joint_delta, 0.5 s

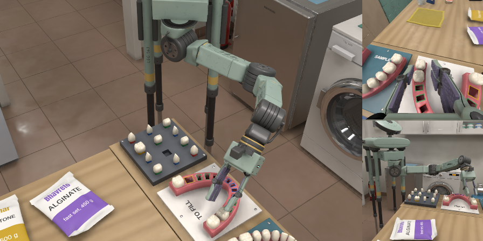R joints -57 90 66 68 78 69 28, 933 165 74, 60 -43 -67, -59 -81 -1, 40. Torso joints 601. Base. Camera 1604 106 933, -75 -5 -66, -8 100 1

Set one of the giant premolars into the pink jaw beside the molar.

R424551560768683422060500 T502 B500500500
